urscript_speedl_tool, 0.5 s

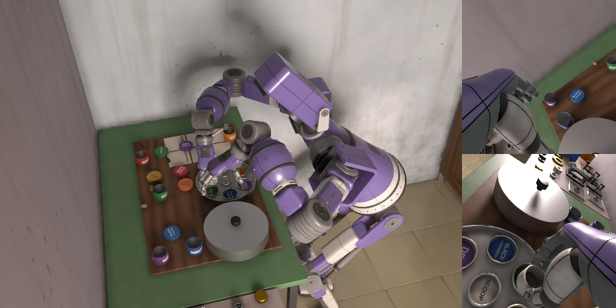R -136 1312 1350, -1 99 11, 4 11 -99, 33, tips 16 21 124, 24 69 125, 6 68 125, -11 43 56. L -80 1100 1098, 0 100 0, 98 0 18, 96, tips 15 12 123, 21 -106 124, 4 -106 125, -13 -107 122. Base. Camera 1396, -3 67 75, 100 5 0

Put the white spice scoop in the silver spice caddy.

speedl(in_tool([0.060, -0.029, 0.014, 0.05, -0.09, -0.73]), a=5) # right
rq_move(206) # right
set_thumb([-0.002, 0.001, -0.001]) # right
set_index([0.000, 0.000, 0.000]) # right
set_middle([0.000, 0.000, 0.000]) # right
set_ring([0.000, 0.000, 0.000]) # right
speedl(in_tool([0.000, 0.000, 0.000, 0.00, 0.00, 0.00]), a=5) # left
rq_move(0) # left
set_thumb([0.000, 0.000, 0.000]) # left
set_index([0.000, 0.000, 0.000]) # left
set_middle([0.000, 0.000, 0.000]) # left
set_ring([0.000, 0.000, 0.000]) # left
set_base([0.000, 0.000, 0.000])
